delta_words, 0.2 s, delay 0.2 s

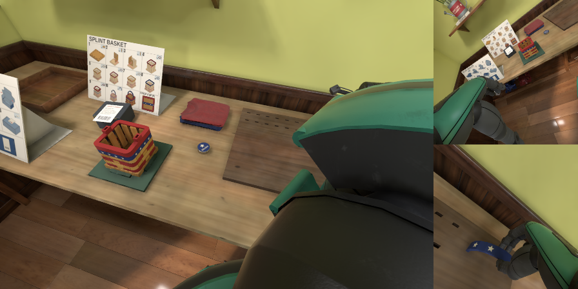R 520 473 613, 1 100 0, 27 0 96, 16, tips 15 29 124, 24 60 126, 6 60 125, -10 40 65, -21 40 58. L -562 80 -156, -1 100 -1, -9 -1 -100, 96, tips 15 12 123, 21 -106 124, 4 -106 125, -13 -107 122, -28 -104 102. Base. Head -44 45. Camera 568, 3 73 68, 100 -4 0

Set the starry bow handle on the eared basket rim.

R left 1 up 16 close 16t501516496i499492498m500492497r500500496l501501497 L right 0 B500500500
